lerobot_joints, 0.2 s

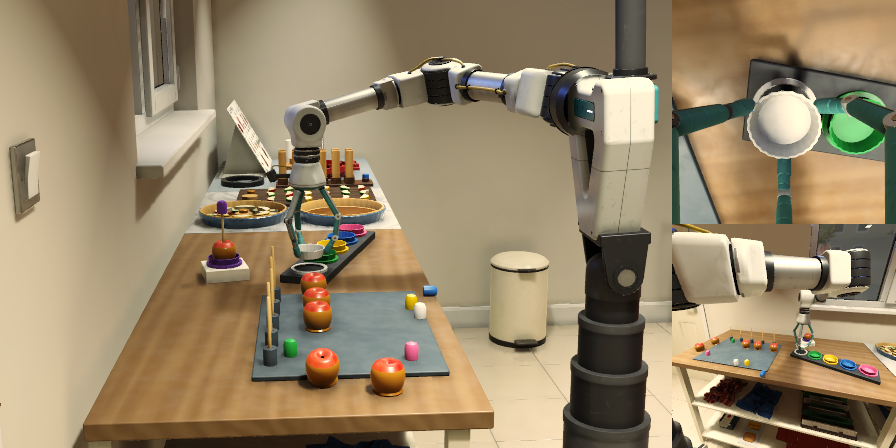R joints 102 62 -112 78 -83 77 -37, 572 -410 871, 0 0 -100, -62 -79 0, 66, tips 0 -39 199, 34 20 199, -34 20 199. Torso joints 334. Base. Camera 571 1597 1379, -3 -98 -22, -100 3 -1
{"j1.pos": 101.8, "j2.pos": 61.9, "j3.pos": -112.2, "j4.pos": 78.5, "j5.pos": -83.3, "j6.pos": 76.7, "j7.pos": -36.8, "grip.pos": 38, "thumb_x.pos": 0.0, "thumb_y.pos": -38.8, "thumb_z.pos": 199.3, "index_x.pos": 34.1, "index_y.pos": 20.1, "index_z.pos": 199.1, "middle_x.pos": -34.2, "middle_y.pos": 20.0, "middle_z.pos": 199.1, "t1.pos": 334.2, "forward.pos": 0.0, "left.pos": 0.0, "turn_left.pos": 0.0}

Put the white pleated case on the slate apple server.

{"j1.pos": 100.5, "j2.pos": 61.2, "j3.pos": -114.2, "j4.pos": 77.8, "j5.pos": -82.9, "j6.pos": 73.6, "j7.pos": -37.0, "grip.pos": 29, "thumb_x.pos": 0.0, "thumb_y.pos": -33.4, "thumb_z.pos": 198.6, "index_x.pos": 26.2, "index_y.pos": 15.9, "index_z.pos": 197.6, "middle_x.pos": -26.8, "middle_y.pos": 15.5, "middle_z.pos": 198.0, "t1.pos": 334.6, "forward.pos": 0.0, "left.pos": 0.0, "turn_left.pos": 0.0}
